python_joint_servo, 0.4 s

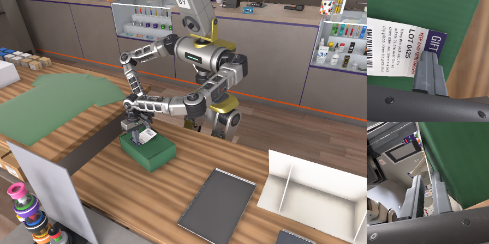R joints 60 53 -110 113 -97 -24 72, 398 -43 99, 48 86 -16, -22 -6 -97, 12. L joints 77 7 -89 71 75 -84 -26, 493 -12 92, 6 0 -100, 100 0 6, 0. Torso joints 439. Base. Camera 969 888 892, -53 -61 -58, -73 68 -4
right.servo_j([1.043, 0.931, -1.915, 1.965, -1.684, -0.420, 1.259])
right.gripper.move(0.012)
left.servo_j([1.349, 0.124, -1.553, 1.241, 1.317, -1.464, -0.448])
left.gripper.move(0.000)
torso.move(0.439)
base.move(0.000, 0.000, 0.000)

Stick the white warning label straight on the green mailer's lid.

right.servo_j([1.043, 1.012, -1.926, 2.064, -1.662, -0.415, 1.203])
left.servo_j([1.343, 0.123, -1.556, 1.235, 1.315, -1.457, -0.451])
